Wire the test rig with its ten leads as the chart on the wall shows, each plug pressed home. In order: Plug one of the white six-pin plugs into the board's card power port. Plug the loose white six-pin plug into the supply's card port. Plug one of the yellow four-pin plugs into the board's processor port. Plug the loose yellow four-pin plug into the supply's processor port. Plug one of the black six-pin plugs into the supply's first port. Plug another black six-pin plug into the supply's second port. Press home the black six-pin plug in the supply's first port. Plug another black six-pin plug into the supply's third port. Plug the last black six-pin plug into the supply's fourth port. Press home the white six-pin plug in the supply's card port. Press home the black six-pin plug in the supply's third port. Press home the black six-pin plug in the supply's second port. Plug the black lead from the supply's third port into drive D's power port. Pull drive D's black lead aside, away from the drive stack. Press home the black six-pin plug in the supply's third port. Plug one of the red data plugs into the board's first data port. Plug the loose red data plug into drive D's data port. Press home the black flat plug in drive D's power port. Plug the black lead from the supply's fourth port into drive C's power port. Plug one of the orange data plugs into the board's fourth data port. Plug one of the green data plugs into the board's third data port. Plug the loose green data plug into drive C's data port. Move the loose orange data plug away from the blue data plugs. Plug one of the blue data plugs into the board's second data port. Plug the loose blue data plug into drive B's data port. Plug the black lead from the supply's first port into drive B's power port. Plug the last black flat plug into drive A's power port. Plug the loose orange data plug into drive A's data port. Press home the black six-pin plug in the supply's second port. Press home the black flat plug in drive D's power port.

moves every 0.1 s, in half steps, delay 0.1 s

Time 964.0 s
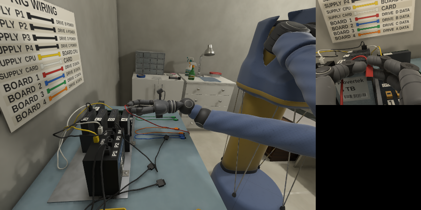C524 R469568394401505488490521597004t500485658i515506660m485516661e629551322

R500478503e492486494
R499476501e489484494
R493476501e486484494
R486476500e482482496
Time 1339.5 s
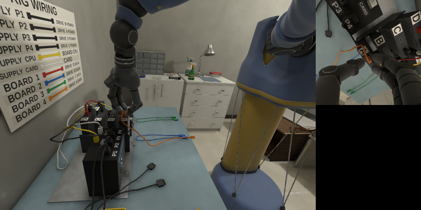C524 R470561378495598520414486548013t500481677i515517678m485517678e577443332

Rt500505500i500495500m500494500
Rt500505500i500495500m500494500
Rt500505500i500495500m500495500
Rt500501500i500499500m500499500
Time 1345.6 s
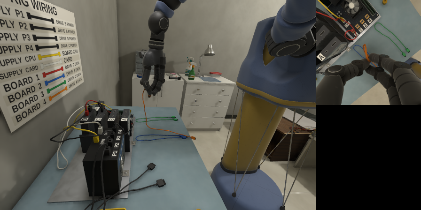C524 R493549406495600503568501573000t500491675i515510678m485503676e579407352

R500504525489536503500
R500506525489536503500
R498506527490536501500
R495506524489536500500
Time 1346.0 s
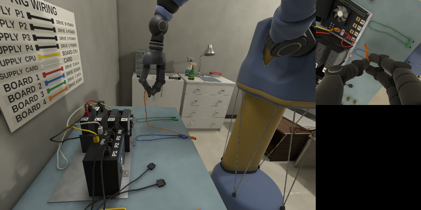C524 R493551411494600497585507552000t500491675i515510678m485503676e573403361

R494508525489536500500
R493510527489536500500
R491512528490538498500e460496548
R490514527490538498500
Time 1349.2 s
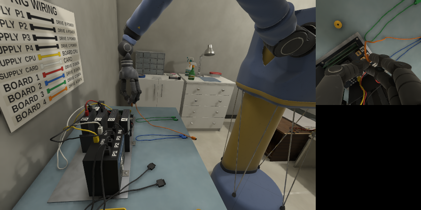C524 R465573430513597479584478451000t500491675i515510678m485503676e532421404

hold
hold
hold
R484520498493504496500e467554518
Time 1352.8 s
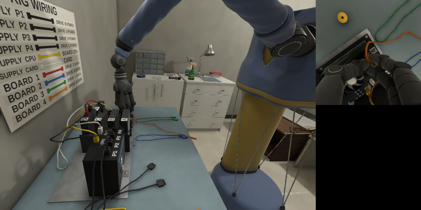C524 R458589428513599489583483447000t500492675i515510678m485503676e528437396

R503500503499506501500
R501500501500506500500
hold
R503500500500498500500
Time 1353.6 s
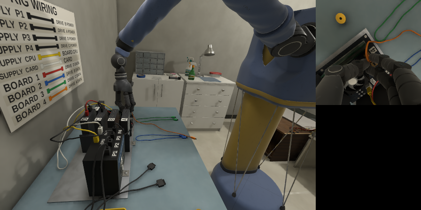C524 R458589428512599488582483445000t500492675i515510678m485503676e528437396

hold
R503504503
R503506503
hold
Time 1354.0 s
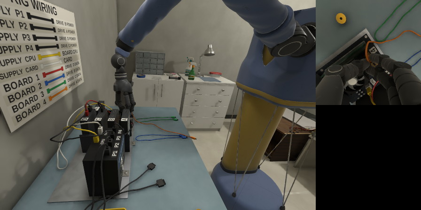C524 R458589428512599488582483445000t500492675i515510678m485503676e528437396

hold
R503502500
R503500500
hold
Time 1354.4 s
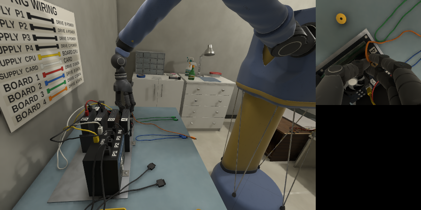C524 R458589428512599488582483445000t500492675i515510678m485503676e528437396

R503498503
hold
R501498504
hold
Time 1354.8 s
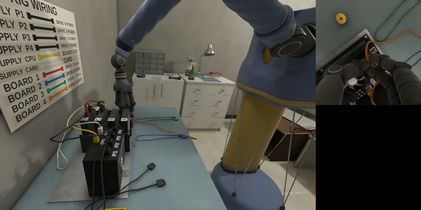C524 R458589428512599488582483445000t500492675i515511678m485503676e528437396

R503498503501500501500
R504500499508498506500
R506500494517496509500
R506500494
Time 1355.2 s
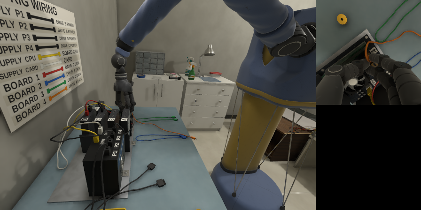C524 R458589428511599491583486446000t500492675i515511678m485503676e529436394

R504502499
R501504504
R501504504
R501504501
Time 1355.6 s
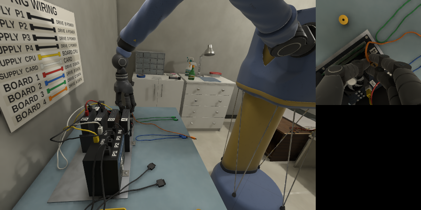C524 R459589428509600496584491446000t500492675i515511678m485503676e532436389

R500506500
hold
R503508500
hold
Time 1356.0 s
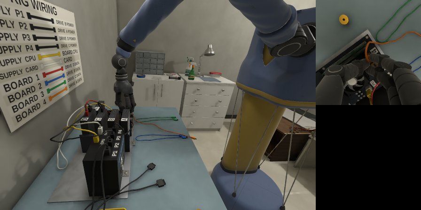C524 R459589428509600497584491446000t500492675i515511678m485503676e531436389

hold
hold
R503504500
R504500501
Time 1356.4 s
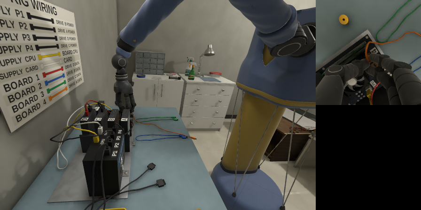C524 R459589428509600497584491446000t500492675i515511678m485503676e531436389

hold
hold
R501500501500498500500t500513494i500487494m500493496
R501500501500496503500t500518491i500482492m500488494
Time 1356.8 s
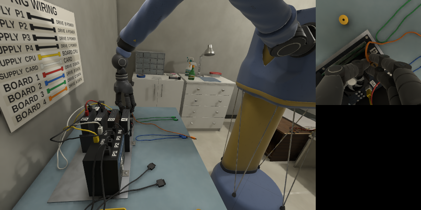C524 R459589428509600497584491446000t500492675i515511678m485503676e532436389

R503500500500494503500t500519490
R503500500499494501500
R503500500499498501500
R504500501500502503500
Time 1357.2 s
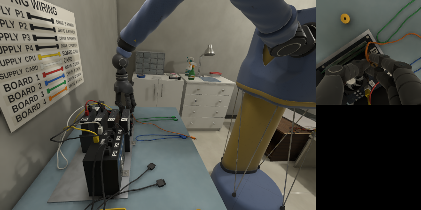C524 R459589427508600497586492449000t500493675i515511678m485502675e532436388

R504500501500500503500
R503500500500498503500
R503500500500500503500
R504500501497504503500
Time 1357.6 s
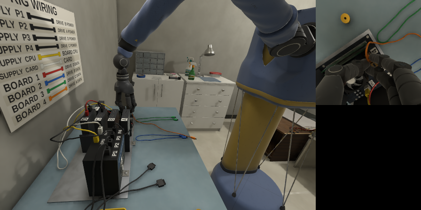C524 R459589427506600497586494449000t500493675i515511678m485502675e533436386

R503500500499502501500
R501500501500498500500
R501500501500496500500
R501500501499496501500
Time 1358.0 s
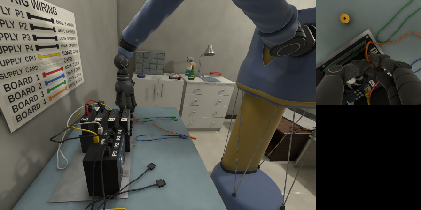C524 R459589427505600497586494449000t500493675i515511678m485502675e533435386

R501500501499500501500
R501500501500504500500
hold
R501500501
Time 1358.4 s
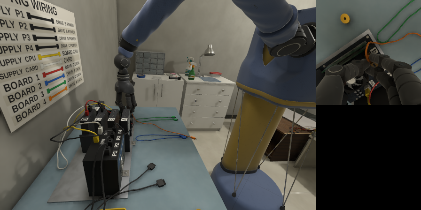C524 R459589427505600497585494448000t500493675i515511678m485502675e533435386

hold
hold
R500500503494502497500t500523487i500477489m500485492
R497500506490506496500t500525485i500476488m500484491
R498502507493508496500m500484491
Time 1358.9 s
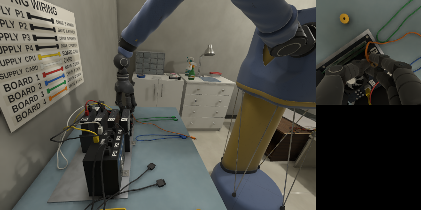C524 R459589428506600495585492447000t500493675i515511678m485502675e532435387

R503502503496506499500
R503502500497498500500
R503504500500492500500
R501504501500498500500
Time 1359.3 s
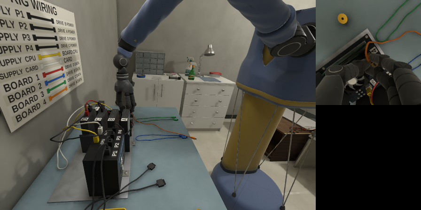C524 R459589428508599492584489446000t500493674i515511678m485502675e531436391

R501504501500508500500
R501506501500502500500
R503506500499492501500
R504506501499498501500
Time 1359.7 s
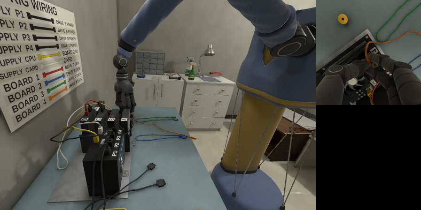C524 R459589428508599493584490446000t500493674i515511678m485502675e531436391

R503508503499506499500
R501510501499504499500
R501510501500498500500
hold
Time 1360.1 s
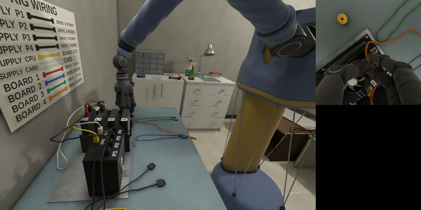C524 R458590428508599492583489445000t500493674i515511678m485502675e530436392

R503506500499498501500
hold
hold
R503508503500502500500
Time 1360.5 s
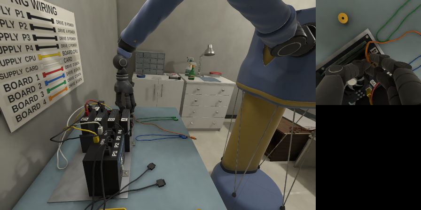C524 R459590428508599492584489447000t500493674i515511678m485502675e530436391

hold
R503510500
R503510500499496501500
R503510503499498501500
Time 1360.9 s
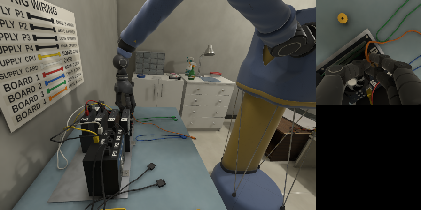C524 R459590428508599493584490446000t500494674i515511678m485502675e530436391

R503512503500504500500
R503514503
R503510503497498500500
hold
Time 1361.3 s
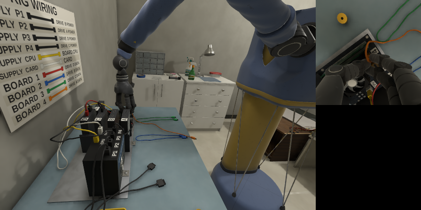C524 R458591428508599493583490446000t500494674i515511678m485502675e530437391

hold
R504510501500502500500
hold
hold
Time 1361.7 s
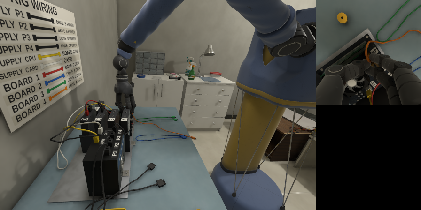C524 R459591428508599493583489446000t500494674i515511678m485502675e530437391

R504510501499496501500
R504510501499498501500
R503512503500504500500
hold
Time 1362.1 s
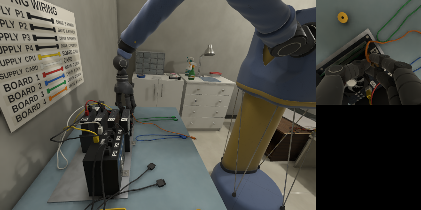C524 R459591428508599493584490447000t500494674i515511678m485502675e530437391

R504512501499500501500
R504512501
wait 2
R504508501t500520488i500479490m500487493
R504506501t500507495i500491495m500499498
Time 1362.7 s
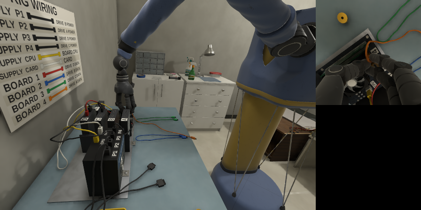C524 R459591428507599493584490446000t500494674i515511678m485502675e530437391

R503504503t500491501i500504499m500514502
R503500503t500485503i500509501m500518503
R504490501t500483504i500510502
R504478499i500508501
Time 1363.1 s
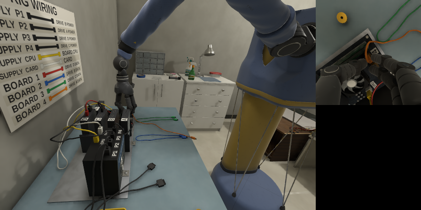C524 R459591428508599492584490446010t500483676i515517677m485515677e530437391

R504468496t500495501i500503500
R504462493t500499500
R507454493t500501500i500499500m500501500
R510446496t500502500
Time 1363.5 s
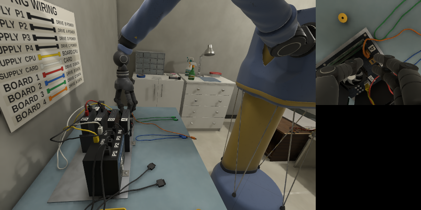C524 R459585426507599492584490446022t500476677i515521678m485520678e533433389

R514438503
R515438510
R511460509
R504486504
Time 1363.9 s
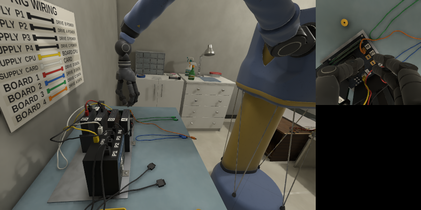C524 R462572427507599492584490446020t500478677i515521678m485520678e537426387

R501498501
hold
R506498503499496499500
R517496506500484500500
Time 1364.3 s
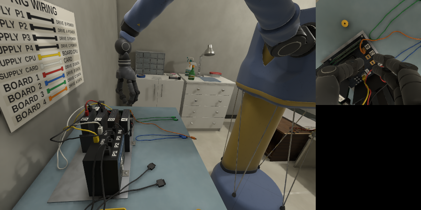C524 R462572427507599492584490446020t500478677i515521678m485520678e538425387

R527494510501470501500
R532494510503464500500
R534496512503462500500
R532496513501462501500
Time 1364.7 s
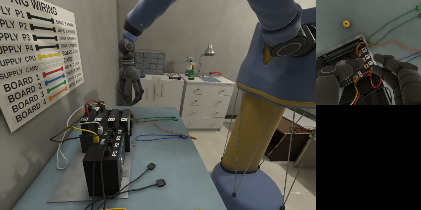C524 R467572428509600495594490466020t500478677i515521678m485520678e540426382

R532496513501462501500
R534496512501462501500
R534496512501464501500
R535494513501464501500
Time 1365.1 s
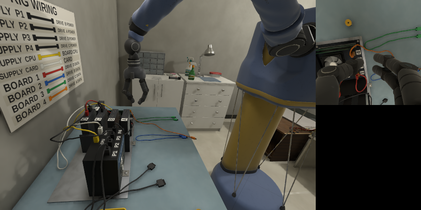C524 R474572431508600499599492494020t500478677i515521678m485520678e543429374

R532494513501462501500
R531494512501462501500
R532496513501464501500
R534496512501464501500
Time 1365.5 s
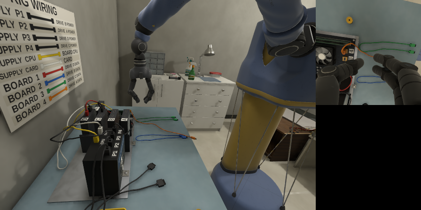C524 R481571433506600502597493522020t500478677i515521678m485520678e547432366

R535496513501462501500
R534494512501462501500
R534496512499464501500
R532496513499464501500
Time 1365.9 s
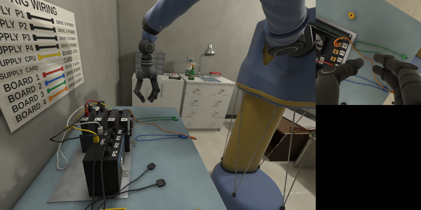C524 R488571435504600504587494548020t500478677i515521678m485520678e550435360

R534496515501462501500
R534494512501462501500
R534494512499464501500e504508490
R532496513499464501500
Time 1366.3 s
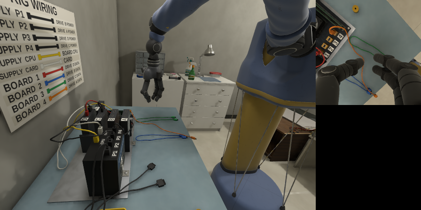C524 R495570437502600505570495571020t500478677i515521678m485520678e553438355

R531496512499466501500
R521496507500478500500
hold
R503498503500500500500
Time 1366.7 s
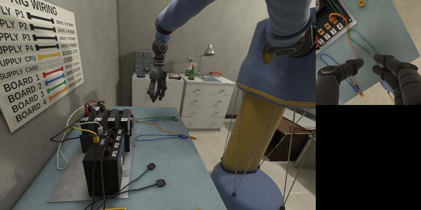C524 R500570439500600505555496584020t500478677i515521678m485520678e555439352

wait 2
Rt500499500
Rt500490503i500510503m500510503
Rt500470507i500532507m500533507
Rt500449504i500549504m500549504
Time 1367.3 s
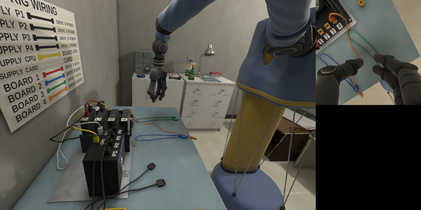C524 R500570439500600505555496583025t500475678i515523679m485523679e555439352

Rt500446497i500557496m500557496
Rt500461493i500540493m500540493
Rt500480494
Rt500491497
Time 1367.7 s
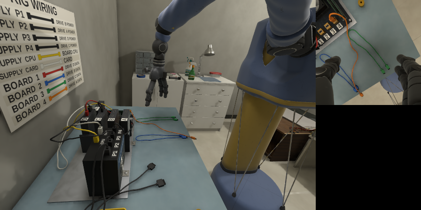C524 R499570439500600505555496583145t500416679i515583680m485583680e555439352

hold
Rt500499500i500499500m500499500
R517508509500490500500t500510500i500490500m500491500
R541524516499474501500t500513500i500488500m500488500
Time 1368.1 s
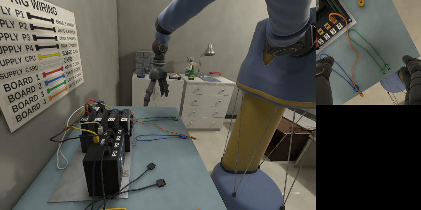C524 R500570439500600505555496583152t500408676i515590678m485590678e555439352

R555536522499466501500t500511500i500489500m500489500
R559538523500464503500t500508500i500489500m500489500
R561538522499462501500t500507500i500489500m500489500
R561536522499462501500t500506500i500489500m500489500
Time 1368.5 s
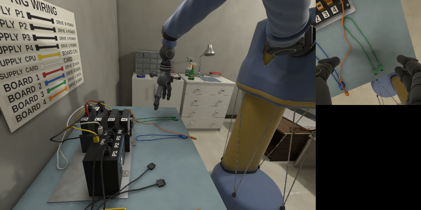C524 R509577443498600504535497594130t500422677i515574678m485575678e554444351

R559536523499464501500t500506500i500489500m500489500
R561536525499464501500t500507500i500489500m500489500
R561538522499464501500t500508500i500489500m500489500
R559538523499464501500t500509500i500489500m500489500
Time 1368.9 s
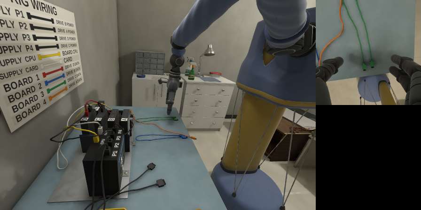C524 R522586447496600502507498600108t500431677i515560678m485561678e550450353

R559538523497464500500t500509499i500488498m500489499
R559536523497464500500t500509500i500488493m500488494
R545526518499474501500t500509500i500488487m500488488
R520510509500488500500t500509500i500488485m500487484
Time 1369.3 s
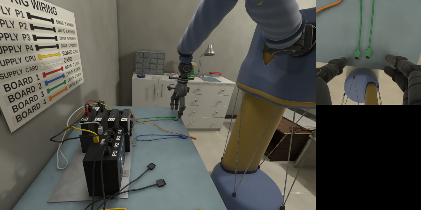C524 R535595452495600499480500598082t500442677i515545676m485546676e543455359

R506500503t500510497i500489489m500489488
Rt500511490i500490495m500490494
Rt500512485i500491498m500491498
Rt500512485i500494499m500494499
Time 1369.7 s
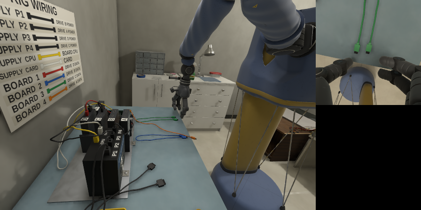C524 R537596452495600499474500597053t500455673i515530661m485531661e542456360

Rt500510491i500497500m500496500
Rt500507497m500498500
Rt500506500
Rt500505500
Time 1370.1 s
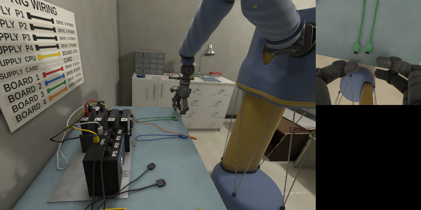C524 R537596453495600499474500597033t500469658i515525660m485524660e542456361

Rt500505500
Rt500502500
R503506503500502500500t500499500
R511532500500512500500t500502499i500497499m500497499
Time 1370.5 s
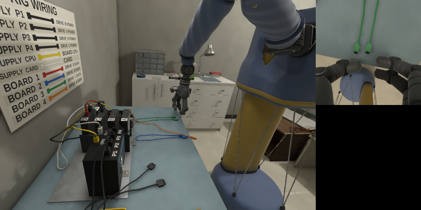C524 R537596452495600499474500597028t500474659i515524660m485524660e542456361

R516550499500520500500t500500499i500499500m500499500
R501540499500514500500t500503499i500497499m500498499
R483520497t500501500i500500501m500501500
R470504495t500501501i500501500
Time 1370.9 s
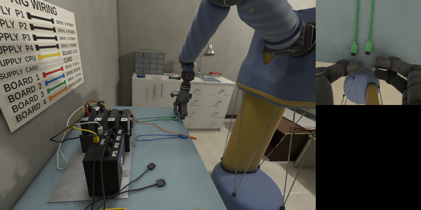C524 R538605452495600499484500599025t500475658i515523660m485523660e540459363

R466498497t500500501
R463496497
R466498497
R473502498
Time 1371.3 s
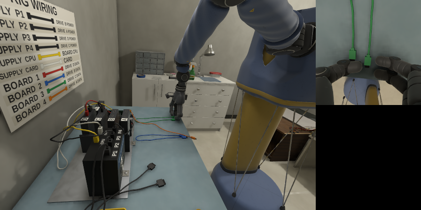C524 R531606451495600499484500599025t500476659i515524660m485523660e540459362

R483504500i500499500
hold
Rm500500501
R501500501t500499500
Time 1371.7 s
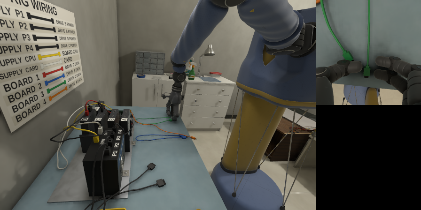C524 R527606450495600500484500599025t500476658i515523660m485523659e540460362

hold
Rm500501502
hold
hold
